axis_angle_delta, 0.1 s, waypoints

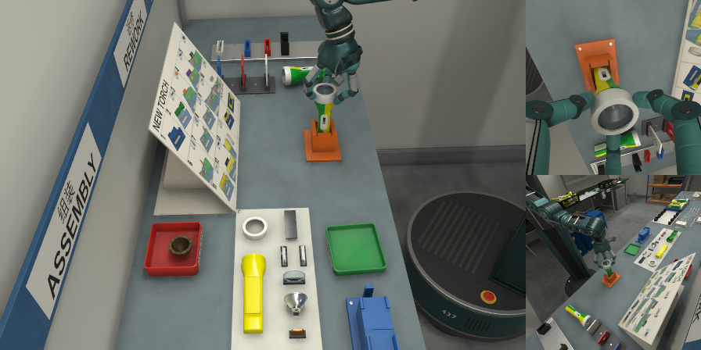R 445 413 177, 24 -1 -97, 97 -1 24, 52, tips 0 -34 152, 30 17 152, -30 17 152. Base. Camera -24 1256 878, 44 -55 -72, -80 -60 -3

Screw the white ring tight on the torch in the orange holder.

position: 0.2 0.0 0.0; rotation: 0.01 -0.01 -1.00 30.9; gripper: 3.8; thumb: 0.0 1.1 -0.3; index: -1.2 -0.7 -0.4; middle: 1.3 -0.8 -0.4
base: 0.0 0.0 0.0
